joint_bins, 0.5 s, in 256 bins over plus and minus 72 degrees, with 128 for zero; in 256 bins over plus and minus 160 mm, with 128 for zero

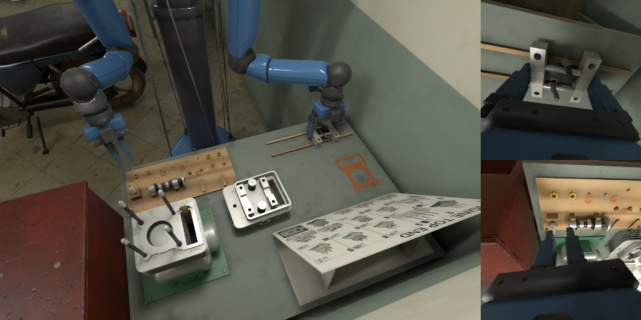R joints 5 -22 138 11 -95 -25, 367 -197 119, 39 16 -91, -38 92 0, 21. L joints 56 -10 114 6 -98 -45, 273 463 20, 14 3 -99, -17 98 0, 94. Torso joints 666. Base. Camera 803 72 714, -54 9 -84, 15 99 1

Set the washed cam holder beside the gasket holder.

128 128 128 128 128 128 57 128 128 128 128 128 128 219 128 128 128 128
